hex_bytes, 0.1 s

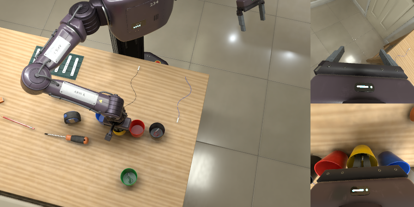R -134 1417 435, -1 100 0, -97 -1 25, 5. L 455 1202 857, 30 74 -60, -81 -12 -57, 110. Base. Camera 2236, 2 93 37, 100 -2 0

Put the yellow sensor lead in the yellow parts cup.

800800800800800800D51800800800800800800000800800800
